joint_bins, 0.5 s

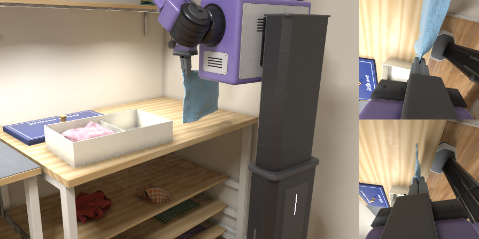R joints 158 -5 1 119 35 -49 58, 433 -193 257, -3 17 -98, -87 -49 -6, 6. L joints 133 15 52 113 -38 -58 7, 403 1 256, 2 -14 -99, -99 -16 0, 5. Torso joints 832. Base. Camera -740 873 455, 78 -57 -27, -59 -81 1

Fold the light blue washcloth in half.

128 128 128 128 128 128 128 13 128 128 128 128 128 128 128 0 128 128 128 128
